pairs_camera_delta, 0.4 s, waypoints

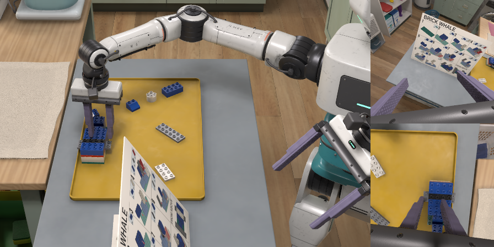R -237 25 1739, -1 78 62, -99 -8 8, 43. L 222 138 1211, -65 63 42, -45 -76 46, 128. Base. Camera 1185, 1 -78 -62

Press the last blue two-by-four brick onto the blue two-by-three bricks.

R: position x=+88 y=-76 z=+110 rotation rx=-0.2 ry=+17.7 rz=+13.5 | L: position x=+0 y=+0 z=+0 rotation rx=-0.1 ry=+0.0 rz=+0.0 | base forward=+0 left=+0 turn_left=+0.0
